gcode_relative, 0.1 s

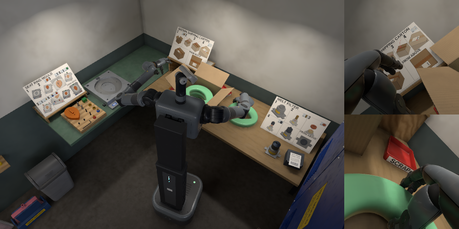R 700 -290 39, 13 9 -99, 78 61 15, 58, tips 16 11 124, 27 86 125, 6 85 124, -16 81 121. L 608 363 346, 49 -18 -85, -80 29 -52, 96, tips 17 13 122, 29 -106 123, 6 -107 125, -18 -107 121. Base. Camera -936 -394 1694, 60 28 -75, 40 -92 -2

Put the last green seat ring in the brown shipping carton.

T1 G91 G1 X-1.5 Y-2.0 Z15.7 A0.0 B0.0 C0.0 S43.0
T1 M100 (thumb) 1.3 0.7 -0.1
T1 M100 (index) 0.8 1.3 -0.1
